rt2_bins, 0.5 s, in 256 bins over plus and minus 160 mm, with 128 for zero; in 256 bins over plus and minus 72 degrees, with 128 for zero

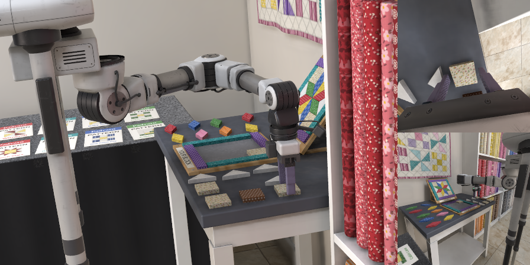R 650 -181 21, 0 0 -100, -10 -100 0, 67. Base. Camera 178 -1639 619, 17 94 -28, 97 -20 -9

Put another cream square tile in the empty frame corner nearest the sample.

0 128 130 141 128 128 128 140 128 128 128
